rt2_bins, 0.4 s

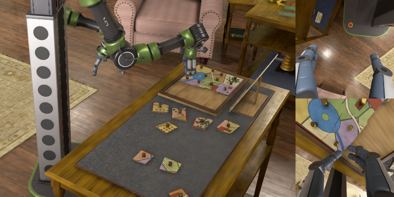R 521 33 871, 1 0 -100, 31 -95 0, 14, tips 0 -16 145, 12 15 147, -12 15 147. L 128 221 738, 16 0 -99, -99 0 -16, 126, tips 0 75 145, 12 -74 147, -12 -74 147. Base. Camera 345 -1796 1826, 0 85 -52, 100 4 6

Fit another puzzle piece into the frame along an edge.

0 117 51 126 128 130 98 225 128 128 128 128 128 128 128 128 128 128 128 128 128 128 128 0 128 128 128 128 128 128 128 128 128 128 128 128
